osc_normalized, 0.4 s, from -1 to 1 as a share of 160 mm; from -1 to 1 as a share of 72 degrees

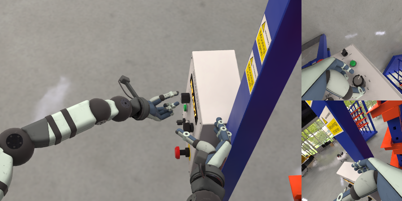R 509 -191 1359, 65 73 -20, 68 -68 -27, 81, tips 13 -10 103, 18 89 104, 3 90 105, -11 90 102. L 736 -73 1062, 74 -67 7, 0 10 100, 26, tips 13 -13 105, 12 -66 105, 5 -37 62, -8 -34 56. Camera 48 -245 2193, 49 18 -85, 37 -93 2

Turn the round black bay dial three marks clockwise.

[0.000, -0.001, 0.000, 0.000, 0.000, 0.000, -1.00, 0.000, 0.000, 0.000, 0.000, 0.000, 0.000, 0.000, 0.000, 0.000, 0.000, 0.000, 0.000, 0.065, -0.116, 0.005, 0.000, 0.000, 0.000, 0.59, -0.004, -0.032, 0.000, 0.000, 0.038, 0.000, 0.000, 0.000, 0.000, 0.000, 0.000, 0.000]
